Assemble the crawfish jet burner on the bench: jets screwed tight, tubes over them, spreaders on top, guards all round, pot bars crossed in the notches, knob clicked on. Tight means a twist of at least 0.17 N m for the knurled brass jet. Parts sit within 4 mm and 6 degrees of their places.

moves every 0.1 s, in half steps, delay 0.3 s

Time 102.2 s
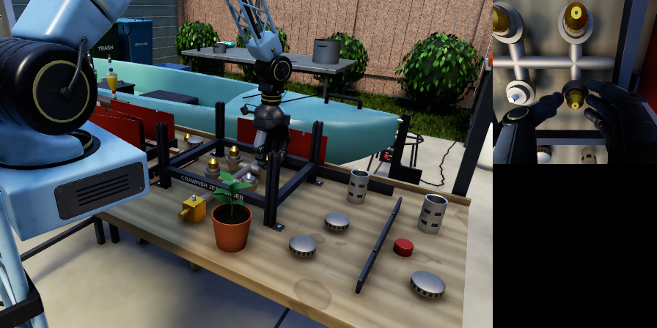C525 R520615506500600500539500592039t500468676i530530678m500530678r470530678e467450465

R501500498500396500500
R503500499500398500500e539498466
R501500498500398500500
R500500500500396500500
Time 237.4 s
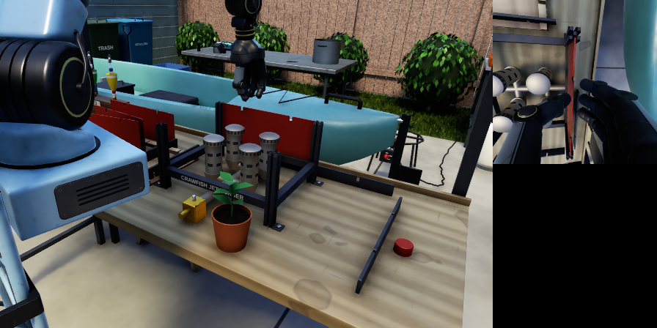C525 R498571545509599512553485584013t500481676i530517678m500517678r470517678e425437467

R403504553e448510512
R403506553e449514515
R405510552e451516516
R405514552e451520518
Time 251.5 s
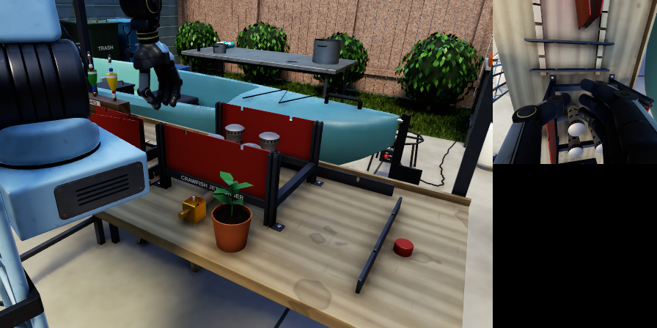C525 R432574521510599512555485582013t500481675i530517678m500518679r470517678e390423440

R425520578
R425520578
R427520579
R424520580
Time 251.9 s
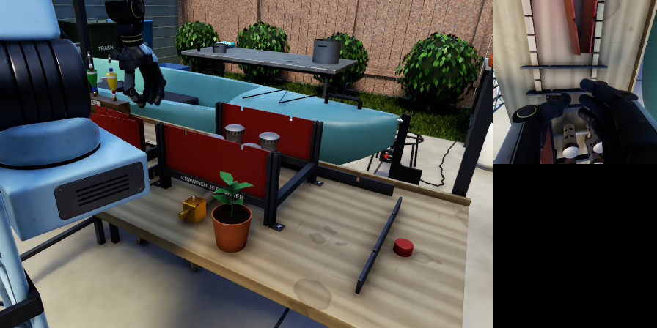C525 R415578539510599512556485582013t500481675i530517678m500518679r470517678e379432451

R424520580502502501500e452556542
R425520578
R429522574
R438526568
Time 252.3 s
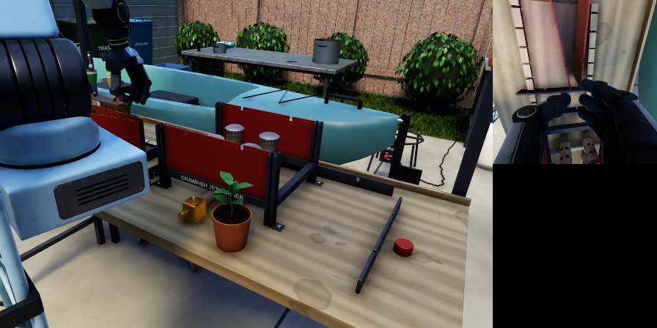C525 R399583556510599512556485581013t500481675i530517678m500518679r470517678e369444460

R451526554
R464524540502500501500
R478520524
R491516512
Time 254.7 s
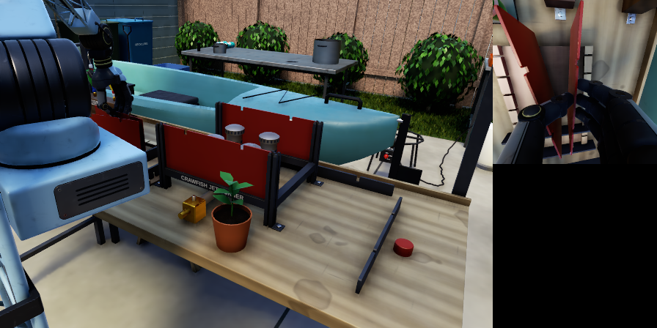C525 R380602576510599513557484581000t500488675i530509677m500509678r470509678e359464474

R501494498
R501486498
R501472498
R500456500
R500436500
R502420501
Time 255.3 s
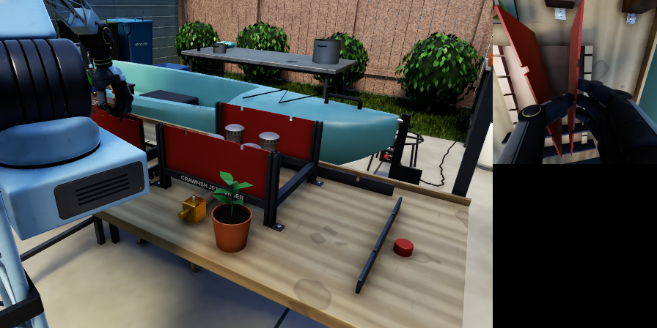C525 R380600576510599513557484581000t500488675i530509677m500509678r470509678e359463473

R503406499
R505400498500502500500e506460466
R514404492498506499500
R523412485497512501500
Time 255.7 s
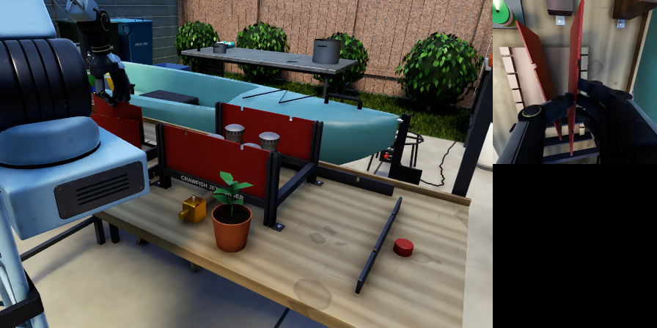C525 R380583576510599513557484581000t500488675i530509677m500509678r470509678e362455468

R541426477499522502500
R557440468499530502500
R570456458497538503500
R579466451497544503500e513476477
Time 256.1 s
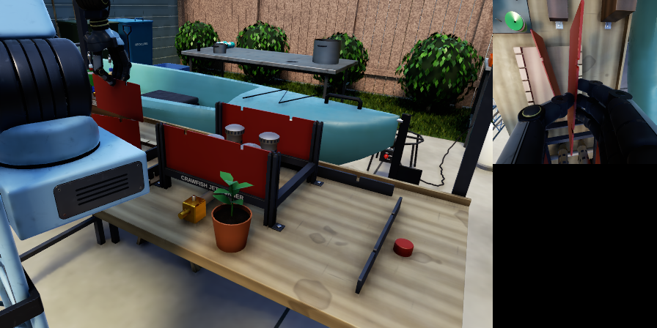C525 R385564573510599512564484575000t500488675i530509677m500509678r470509678e364446460

R587474445497548503500e510480478
R587474445497548501500e512482481
R589476446496548500500e512484485
R591478447496548499500e513484488
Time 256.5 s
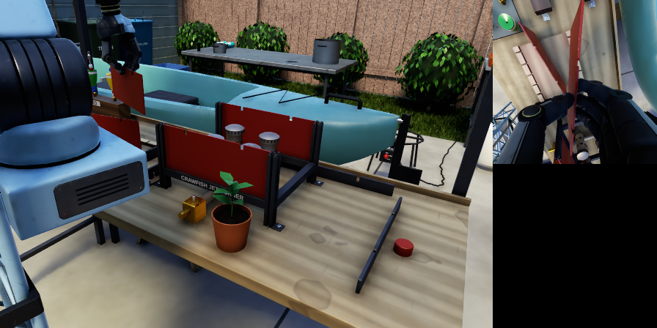C525 R399557565511599508582487555000t500488675i530509677m500509678r470509678e368440455

R591478447498550499500e511486489
R590476444498550499500e510490491
R589476446497548497500
R589476446497548497500
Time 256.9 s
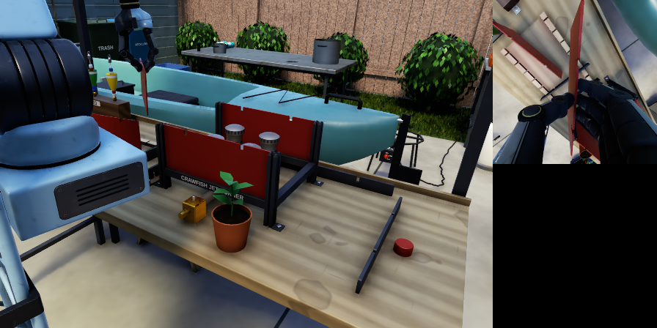C525 R421552551512599502598488518000t500488675i530509677m500509678r470509678e371436451

R589478446497548497500
R589480446498548495500e505502508
R583488450498546495500e501508513
R572498457500540496500e502510518
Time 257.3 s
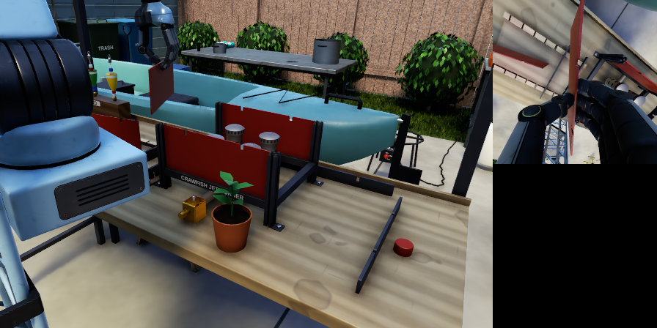C525 R437547541512599498598487486000t500488675i530509677m500509678r470509678e374434450

R558504466500530496500e504510519
R542508473499522497500
R525510484499514497500
R514510492499508497500
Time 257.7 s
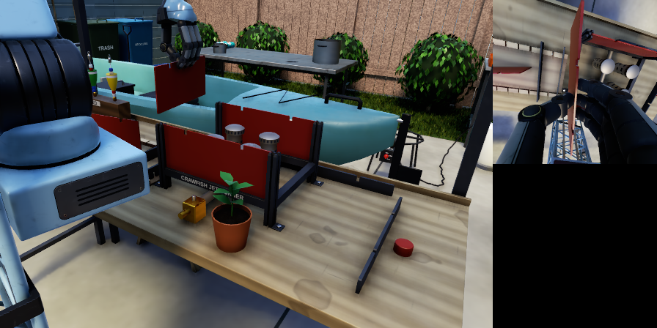C525 R455546530514599493588485454000t500488675i530509677m500509678r470509678e375435453

hold
R501500498
hold
hold
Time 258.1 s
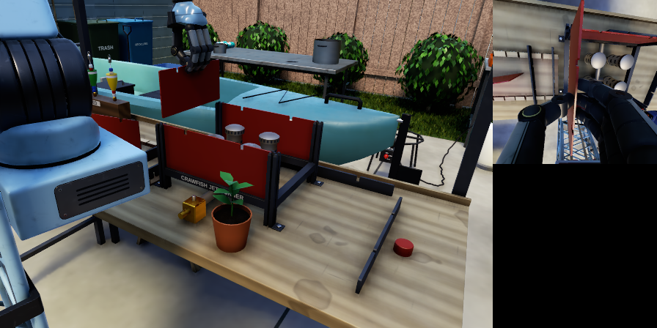C525 R459548528514599491584483448000t500488675i530509677m500509678r470509678e375437455

R500502500
R499504497502498501500
R500506496
R501508496501500503500
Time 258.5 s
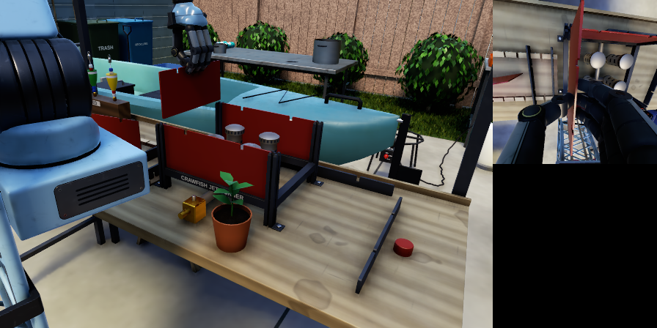C525 R459548527514599491584483448000t500488675i530509677m500509678r470509678e375437455

R501510498
R500512500
R498516499
R500522500
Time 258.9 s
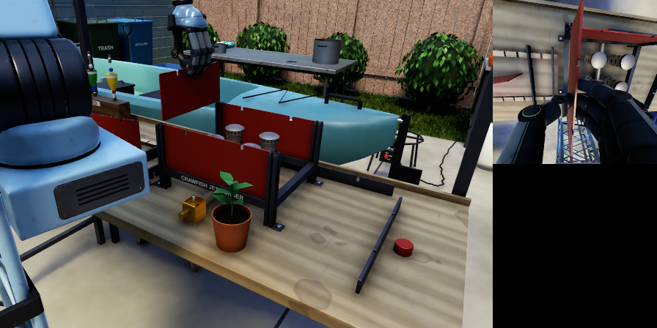C525 R459550527513599492584485448000t500488675i530509677m500509678r470509678e376436455

R502536501
R501550498
R499556497
R499560497
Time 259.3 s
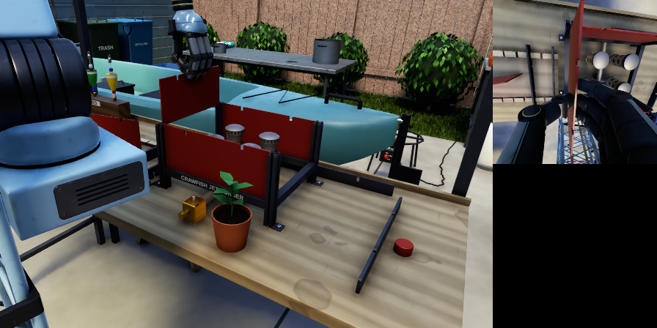C525 R459554527513599492584485448000t500488675i530509677m500509678r470509678e376438458

R499560497e496526528
R499562497
R499562497
R501558498
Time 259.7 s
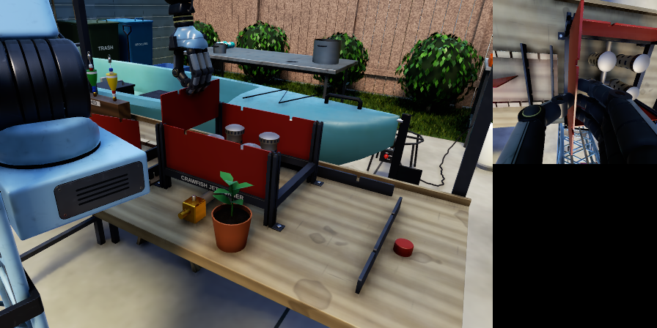C525 R459567527513599492584485448000t500488675i530509677m500509678r470509678e376443464

R499550497
R499540497
R499524497
R499510497
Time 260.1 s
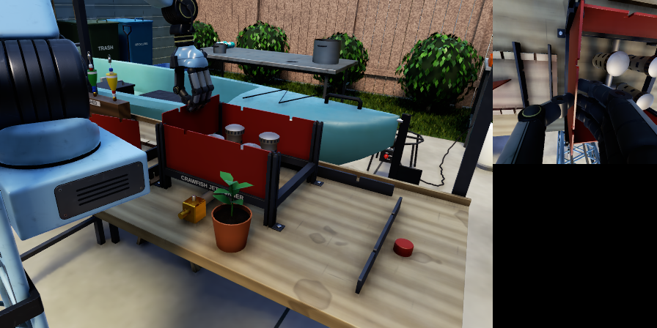C525 R459580527513599492584485449000t500488675i530509677m500509678r470509678e377448470

R499502497
hold
hold
R501502498t500514494i500493498m500491497r500492497
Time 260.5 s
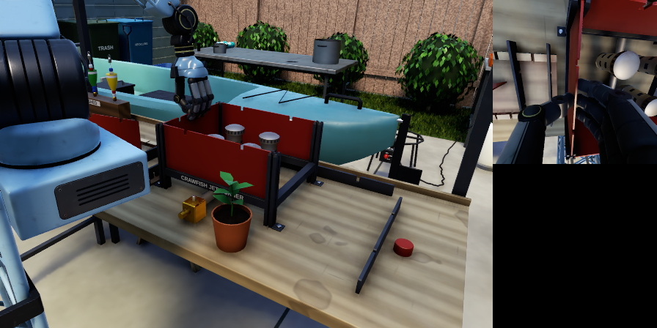C525 R459585527513599492584485449000t500488675i530509677m500509678r470509678e377450471

R501504498t500499500i500499500m500499500r500499500
Ri500501500m500501500r500501500
hold
R499504497t500500499i500501500m500501500r500501500
Rt500499500i500501500m500501500r500501500
Rt500495500i500505500m500505500r500505500
R501500498t500497501i500503500r500504500
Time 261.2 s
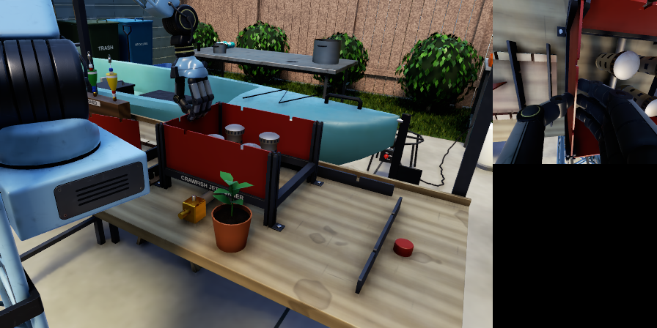C525 R459585527513599492584485449001t500486675i530511678m500511678r470511678e377450471

R501490498t500495501i500505500m500506500r500505500
R500476500t500497500m500503500
R495462502500496500500t500498500
R487454506500492500500e488480474
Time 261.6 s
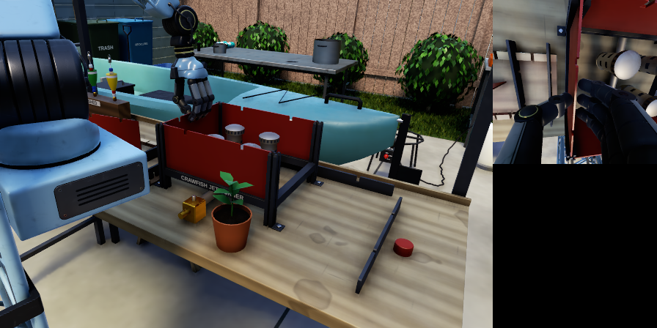C525 R459584527513599492584485449011t500482676i530516678m500516678r470516678e377449471

R472454511499482502500r500501500e486478469
R454460519499472502500
R434476528500462504500
R417492533500452504500
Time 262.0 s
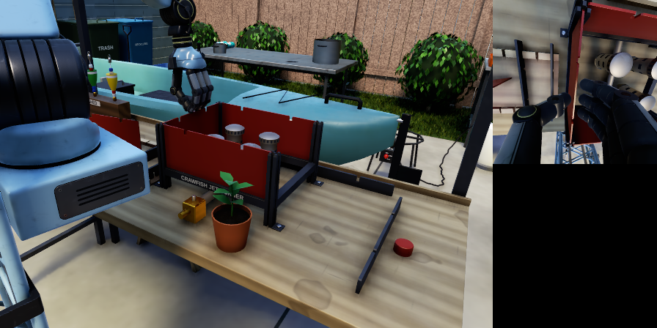C525 R456576528513599493588485455013t500481676i530517678m500517678r470517678e375445466

R407508537500446504500
R402516538500442504500
R400520539501440503500e488496487
R400522539503442503500e486500491
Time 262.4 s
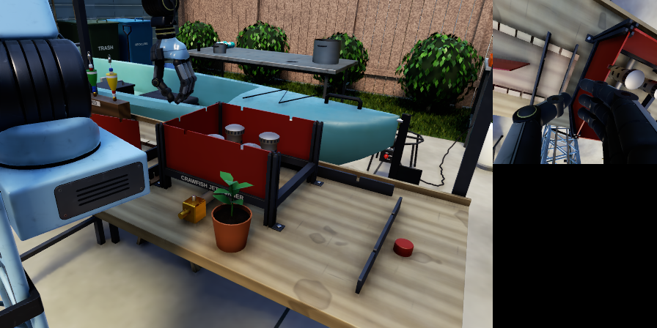C525 R439573535512599497598488486013t500481676i530517678m500517678r470517678e373440459

R400522539503442503500e489502496
R401522540504442501500
R401520540504442501500
R400520539503440499500
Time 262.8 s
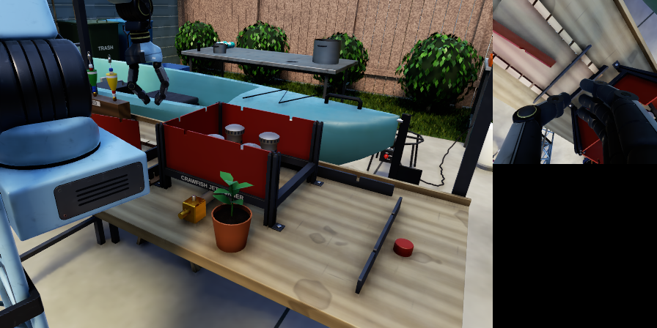C525 R417578544510599502595489530013t500481676i530517678m500517678r470517678e370440457

R401522540503440499500
R401522540504442500500
R409524538504446500500e483518511
R418526531505452498500e481522512
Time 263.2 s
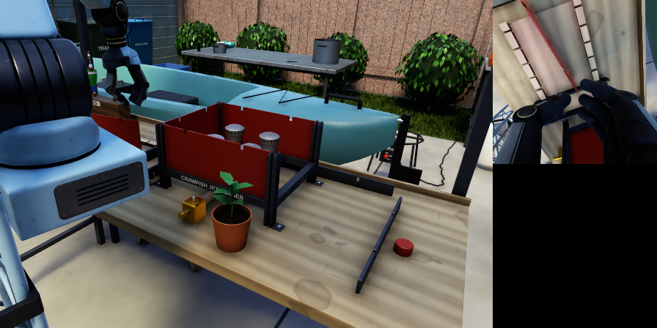C525 R395583553509599508572488568013t500481676i530517678m500517678r470517678e368442458

R432528526503462497500
R452524520503472499500
R474520512502482501500
R488516504502492501500
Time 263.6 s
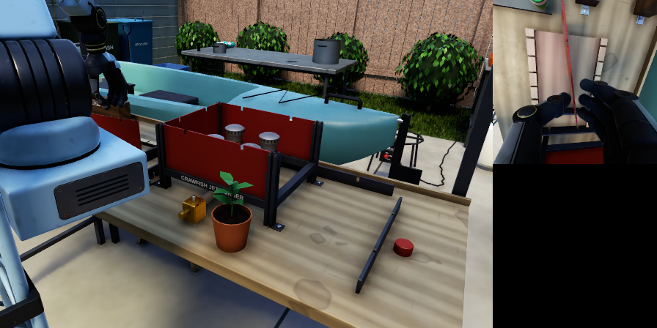C525 R377589560507599513543485589013t500481676i530517678m500517678r470517678e364447461

R496508500
hold
hold
hold
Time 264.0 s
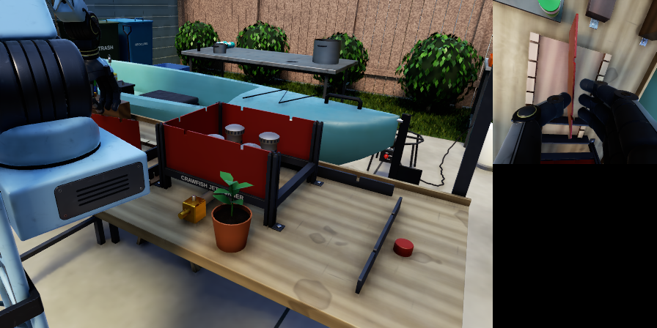C525 R373593562507599514535485592013t500481676i530517678m500517678r470517678e363449463

R500504500
R500510500
R501518498
R503524499
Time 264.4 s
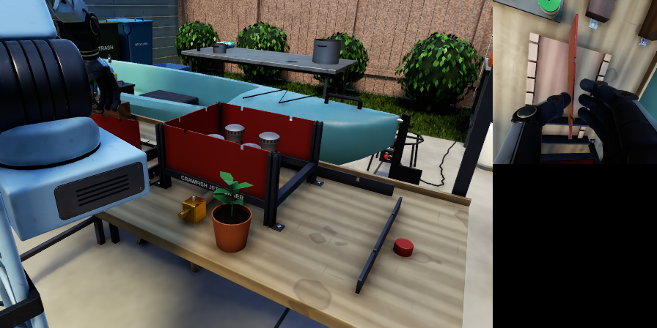C525 R373593562506599514536484592013t500481676i530517678m500517678r470517678e363449463

R501528498
R500526500t500501500i500499500m500498500r500498500
R500520500t500504500i500496500m500494500r500495500
R500514500
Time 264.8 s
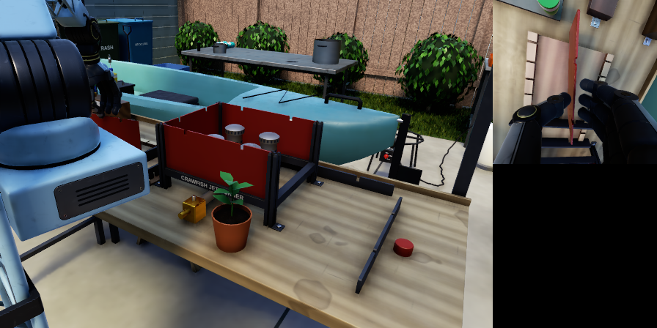C525 R373598562506599514536484592013t500481676i530517678m500517678r470517678e363451465

R501510498t500504500i500496500m500494500r500495500
R501508498t500504500i500495500m500494500r500495500
Rt500504500r500495500
Rt500499500i500495500m500499499r500495500
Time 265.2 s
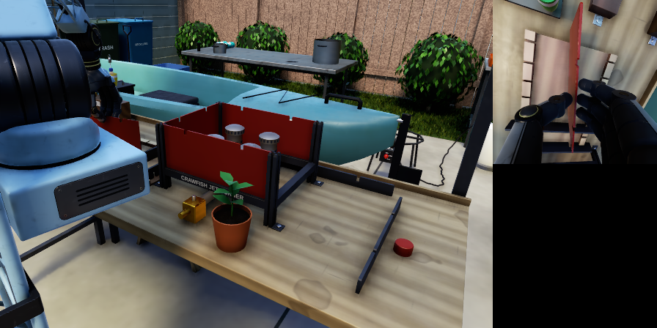C525 R373601562506599514536484592003t500484676i530514678m500511678r470513678e363453467

Rt500504498i500498499m500496498r500497499
Rt500516493i500493497m500490496r500493496
Rt500526487i500489495m500485494r500488494
Rt500528484i500487493m500484492r500486493
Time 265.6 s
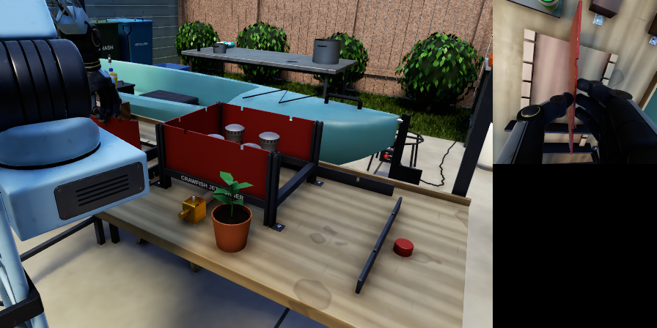C525 R373602562506599514536484592000t500486676i530509678m500509678r470509678e363453467

Ri500486493m500483492
R500494500t500527485r500485493
R500486500i500486494
R500470500
R503452499
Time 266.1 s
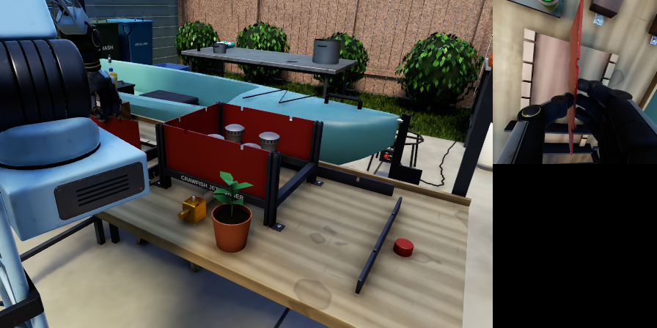C525 R373602562506599514536484592000t500488675i530509677m500508678r470508678e363453467

R506432496e503468469
R514418492500504500500
R524412488500508500500
R539414481497512501500
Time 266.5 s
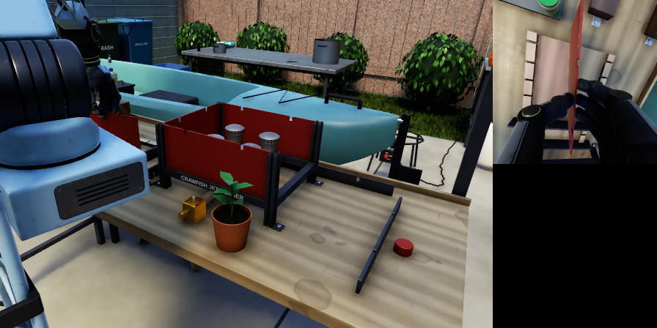C525 R374592562506599514536484592000t500488675i530509677m500508678r470508678e364449463

R560422472497518501500
R574430464497522501500
R580436460497524501500
R585438457497524501500e532462461
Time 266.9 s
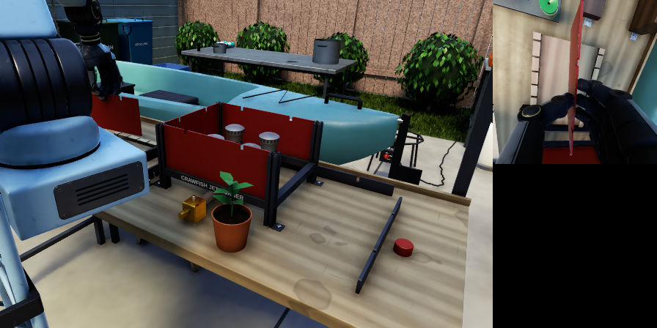C525 R382574558507599513544485589000t500488675i530509677m500508678r470508678e369438453

R585438457497526501500e530464460
R585438457497526501500e532466461
R585440455497526501500e534468462
R587442456497528501500e536472462
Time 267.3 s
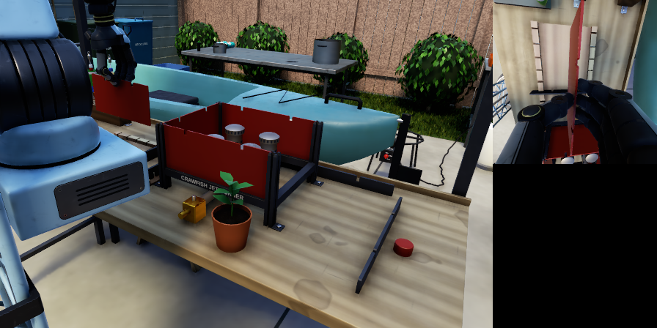C525 R397562550507599512557486581000t500488675i530509677m500508678r470508678e377429444

R589448457496528500500e534476466
R590456455496528500500e532480472
R594468455498528499500e528482477
R598478452498530499500
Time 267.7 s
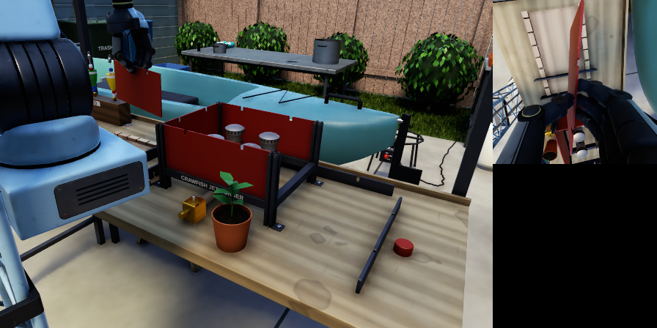C525 R416549540508599509573488568000t500488675i530509677m500508678r470508678e385423436

R600488450496530499500
R600496450496530499500
R600498450498532499500
R599498448498532499500e518498505
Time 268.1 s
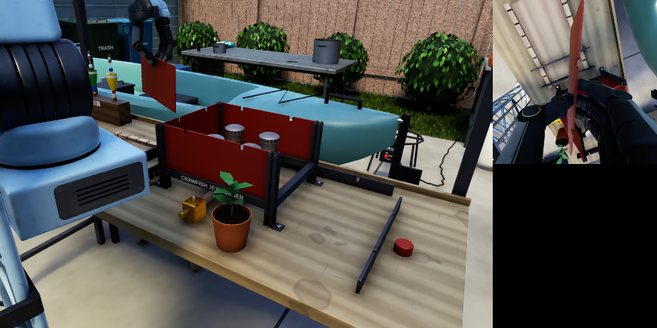C525 R439543529509599505587490548000t500488675i530509677m500508678r470508678e392419431

R601498449498530499500e515502510
R600500450499530497500
R600500450499532497500
R601500449499532497500
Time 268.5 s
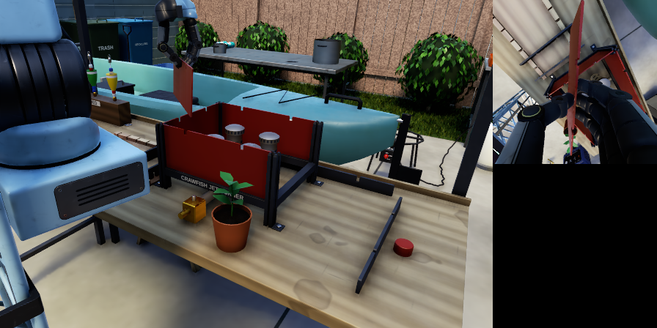C525 R458543519510600502595490530000t500488675i530509677m500508678r470508678e396418432

R600500450499530497500
R600500450499530497500e517512534
R600498450499530497500e517514539
R600498450498530495500e526514540
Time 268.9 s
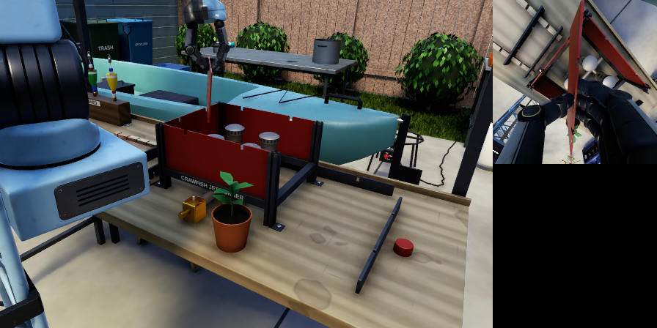C525 R480543508511599500599489507000t500488675i530509677m500508678r470508678e402419436

R600500450498532495500e530516539
R601500449500532496500e534520541
R601498449500530496500e537522542
R598498450500530496500e543522544
